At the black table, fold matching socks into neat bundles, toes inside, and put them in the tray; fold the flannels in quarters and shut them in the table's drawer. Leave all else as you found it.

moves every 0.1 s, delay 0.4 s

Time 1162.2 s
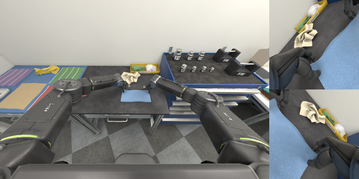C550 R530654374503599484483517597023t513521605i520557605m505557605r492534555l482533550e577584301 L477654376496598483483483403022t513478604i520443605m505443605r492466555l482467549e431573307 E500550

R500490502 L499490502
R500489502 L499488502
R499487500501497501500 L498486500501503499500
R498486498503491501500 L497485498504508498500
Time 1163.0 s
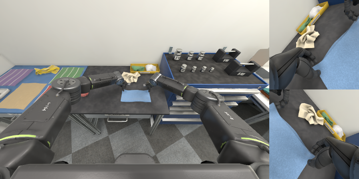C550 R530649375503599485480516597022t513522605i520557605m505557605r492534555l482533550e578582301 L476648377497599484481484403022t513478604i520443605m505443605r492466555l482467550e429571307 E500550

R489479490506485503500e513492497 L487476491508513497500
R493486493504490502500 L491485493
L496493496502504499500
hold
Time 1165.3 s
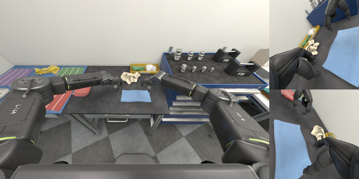C550 R521640370501600499435502576075t513496605i520583606m505583605r492534555l482533550e586579299 L468637371504600504446506416022t513478604i520443605m505443605r492466555l482467550e408564300 E500550

R492504495500482501500 L492496490504511496500
R492505495500481501500 L492496490504511496500
R492505495501481501500 L492496489504511496500
R492506495501481501500 L492496489504512496500
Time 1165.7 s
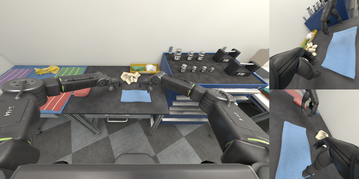C550 R518641369500600500423501564075t513495605i520583606m505583605r492534555l482533550e584580300 L466636369508599507437511423022t513478604i520443605m505443605r492466555l482467550e404563297 E500550

R492506495501481501500 L492496489504512496500
R492507495500482500500 L492497490504512496500
R493507496500482500500 L492497490503511496500
R494508496500482500500 L492497491503511496500
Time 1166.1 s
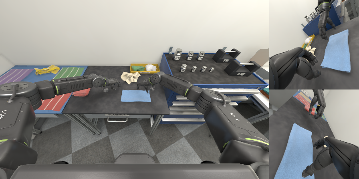C550 R516643368499600500411499546075t513495605i520583606m505583605r492534555l482533550e580582300 L463635366514599510429517432022t513478604i520443605m505443605r492466555l482467550e399565293 E500550

R494509497501483501500 L493497491503511497500
R496511497501484501500 L493497491504510497500
R497512497501485501500 L494497491504509497500
R498513497500487500500 L494497492503509497500
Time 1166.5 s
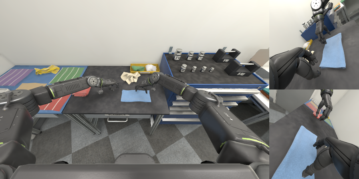C550 R513646367499600500403499524075t513495605i520583606m505583605r492534555l482533550e575584302 L461634363520597511421523443022t513478604i520443605m505443605r492466555l482467550e396571288 E500550

R499514498500489500500 L494497493503508497500
R500518498500493500500 L495497494502507497500
R500522498 L496498494502506498500
R501518498
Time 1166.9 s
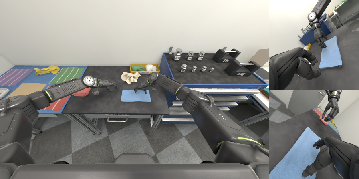C550 R512650366498600500400498509075t513495605i520583606m505583605r492534555l482533550e567586303 L459633361524596513417527452022t513478604i520443605m505443605r492466555l482467550e394574284 E500550

hold
Rm500499500
Rt500506501i500498500m500496500l500500499 L501499499500501500500
Rt500511502i499495501m500494500r500500497l500500498
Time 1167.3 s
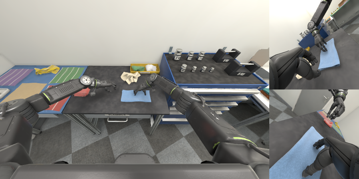C550 R512657366498600500400498503075t513495605i520583606m505583605r492534555l482533550e560588303 L457633359527595513414530459022t513478604i520443605m505443605r492466555l482467550e393576282 E500550

Rt500514502i499494501m500493500
Rt500510501l501500498
Rt500504500i500499500m500498500r499500498l501500498
R501501498t500500499r499500498
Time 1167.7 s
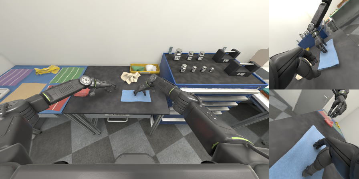C550 R512657367498600500400498503068t512499606i520581606m505579605r492534554l482533549e559588303 L457633360528595513414531460022t513478604i520443605m505443605r492466555l482467550e393577283 E500550

Rt501498499m500501500r500500498l500500498
R502501497500501500500t501497499i500501499r500501499l500501499
R504501496500505500500r500501500l500501500
R507501494500509500500i500500499r500501501l500500501
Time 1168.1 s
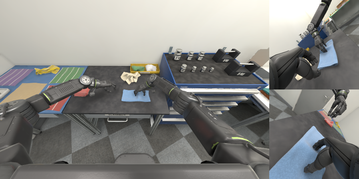C550 R512657367498600500400498503062t512503606i519578606m505577605r492534551l483533546e559588303 L457633360528595513414531460022t513478604i520443605m505443605r492466555l482467550e393577283 E500550

R509500492500512500500m500499500r500500502l500500502e531504493
R511500491500514500500e533502492
R512500491500515500500r500500502l500500502
R512501490500516501500
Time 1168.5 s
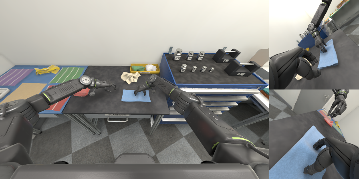C550 R513657366499600500400499508066t512501605i519579605m505578605r492535551l482533546e562589302 L457633359528595513414531460022t513478604i520443605m505443605r492466555l482467550e394577283 E500550

R512501490500517501500
R512500489500518501500r500499501
R512500489500520500500
R512500489500521500500
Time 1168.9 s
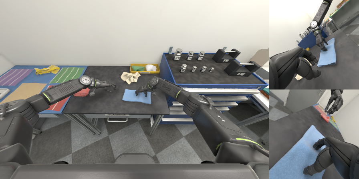C550 R516657364499600501403499525065t512500605i520579605m505578605r492535553l482533548e573589300 L457633359528595513414531460022t513478604i520443605m505443605r492466555l482467550e393577283 E500550

R512501489500521501500
R511500489500522501500
R511501488499522501500e519496492
R510500488499523501500
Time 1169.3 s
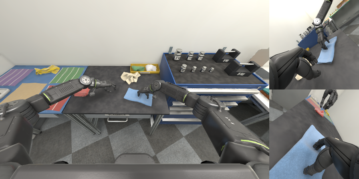C550 R519657361499600501409499542065t512500605i520579605m505578605r492534554l482533549e583589296 L457633360528595513414531460022t513478604i520443605m505443605r492466555l482467550e393577283 E500550

R509500488500523501500l500500501
R509501488500523500500
R508501489500523500500
R508500490500523500500
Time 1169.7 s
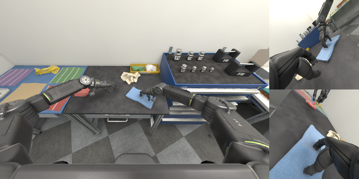C550 R523657358499600501425499566065t512500605i520579605m505578605r492534554l482533549e589587293 L457633360528595513414531460022t513478604i520443605m505443605r492466555l482467550e393577283 E500550

R508500490500523501500
R508501490501522500500
R508500491501522500500
R507500491501521500500
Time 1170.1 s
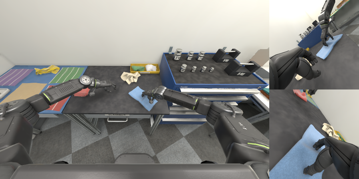C550 R525657355500600501443499582065t512500605i520579605m505578605r492534554l482533549e593590289 L457633360528595513414531460022t513478604i520443605m505443605r492466555l482467550e393577283 E500550

R506500492500521500500
R505501492500520500500
R504501492500518500500
R504500493501517500500e496507496
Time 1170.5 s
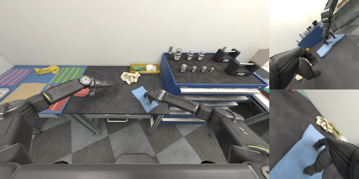C550 R527657353500600502462498592065t512500605i520579605m505577605r492534554l482533549e594595285 L457633360528595513414531460022t513478604i520443605m505443605r492466555l482467550e393577283 E500550

R504500493500516500500
R503500494500515500500
R503500494500514500500
R502500495501511500500
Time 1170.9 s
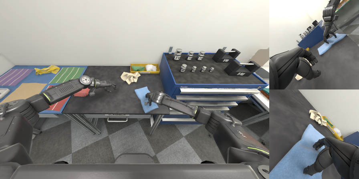C550 R529657351500600502484498599065t512500605i520579605m505577605r492534554l482533549e593598282 L457633360528595513414531460022t513478604i520443605m505443605r492466555l482467550e393577283 E500550

hold
hold
hold
hold
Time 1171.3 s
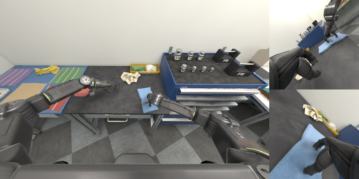C550 R530657349501600502498498600065t512500605i520579605m505577605r492534554l482533549e592600281 L457633360528595513414531460022t513478604i520443605m505443605r492466555l482467550e393577283 E500550

R500501498500502501500t500499500m500500501
R500501497500505501500t500495500i500504501m500505501r500500501
R501501496500507501500t500491499i500506500m500510500
R501500496500508500500t501490499i500507500m500511500
R501500496500509500500t501492498i500508498m500509499
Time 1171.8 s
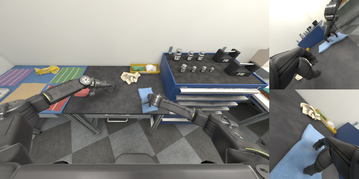C550 R530657349501600502500498600065t512500605i520578605m505577605r492534554l482533549e591600281 L457633360528595513414531460022t513478604i520443605m505443605r492466555l482467550e393577283 E500550

R501500496500509500500t501494498i500507498m500507499
R501500497500509500500t501495498i500506498m500506499
R501500497500507500500
R501500498500505500500i500499500
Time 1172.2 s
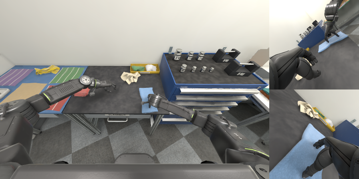C550 R530657348500600502509498600081t512491604i520588605m505588605r492533555l482533550e590602281 L457633360528595513414531460022t513478604i520443605m505443605r492466555l482467550e393577283 E500550

R501500498t501499500i500498501m499501500
Rm499500500
Rt501501500m499499500
Rt500502500
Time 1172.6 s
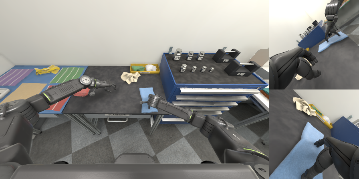C550 R530657348501600502517498599081t513487602i520591604m506593605r492534555l482533550e589603280 L457633360528595513414531460022t513478604i520443605m505443605r492466555l482467550e393577283 E500550

Rm500498500
Rt500502501m500498501
Rt500502501i500499500m500498501
R501500499m500498501
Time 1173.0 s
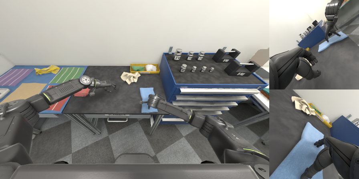C550 R530657347501600502517498598081t513488602i520590604m505592605r492534555l482533550e589603280 L457633360528595513414531460022t513478604i520443605m505443605r492466555l482467550e393577283 E500550

hold
Rm500498500
hold
hold
Rt499502500
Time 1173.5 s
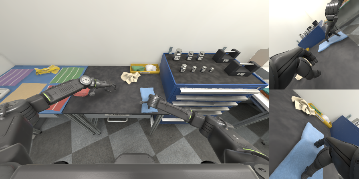C550 R530657348501600502517498598081t513489603i520589604m505591605r492534555l482533550e589603280 L457633360528595513414531460022t513478604i520443605m505443605r492466555l482467550e393577283 E500550

R501496498501499500500t499508501i500490501m500494500
R501488496503498500500t499513501i500484501m500489500
R502483493505497499500t500513502i500485501m500487500
R502483490507496499500i500488500m500488500
R501487488509495499500i500494500m500489500
R501491486510494499500t500503498m500495500
R501493485511494500500t500506499i500499500m500495500e515498488
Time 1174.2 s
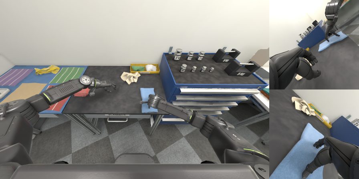C550 R531655347501600503516497599070t512497604i520577605m505582605r492534555l482533550e590602279 L457633360528595513414531460022t513478604i520443605m505443605r492466555l482467550e393577283 E500550

R502495483512494500500t500503500i500496500
R502496482512493500500i500499500m500498500
R503497481513493499500t500501500
R502498480513492499500t500508499i500498500m500497499r500500499
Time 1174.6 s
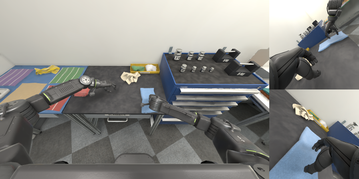C550 R531651343501599515510485598051t513507605i520569605m505571605r492533555l482533550e595602276 L457633360528595513414531460022t513478604i520443605m505443605r492466555l482467550e393577283 E500550

R502499480513493499500t500501500i500501500m501500500r500500501
R502500481513493500500t500501500m500501500
R502501481513493501500t500498500r500500501
R502503482513492501500
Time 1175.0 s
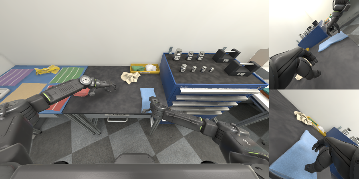C550 R532649338500596529502471596045t513510605i520567605m505568605r492533555l482533550e599602271 L457633360528595513414531460022t513478604i520443605m505443605r492466555l482467550e393577283 E500550

R501505482512492501500
R501506484511493501500
R501507485510494501500
R501507487509495501500
